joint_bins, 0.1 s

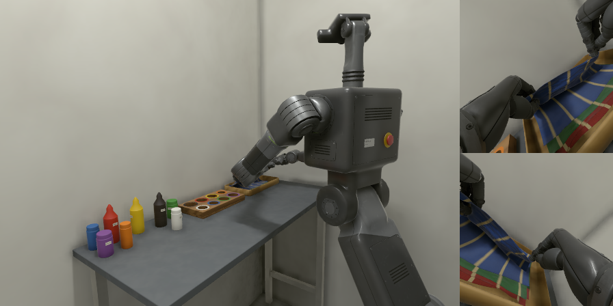R joints 45 27 -45 61 44 -15 3, 699 -198 76, 52 18 -84, 79 27 55, 0, tips 12 55 120, 21 43 123, 1 52 127, -13 47 122, -28 49 110. L joints 50 3 -67 60 -21 -49 79, 662 -20 64, 53 -2 -85, -85 3 -53, 0, tips 15 -54 119, 21 -58 126, 3 -52 124, -13 -49 122, -27 -51 109. Torso joints 391. Base. Camera -572 827 448, 84 -53 -16, -54 -84 -3

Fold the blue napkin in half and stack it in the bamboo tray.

126 128 128 127 128 132 127 0 128 128 128 128 128 128 128 128 128 128 128 128 128 128 128 127 128 128 129 127 128 128 0 128 128 128 128 128 128 128 128 128 128 128 128 128 128 128 128 128 128 128
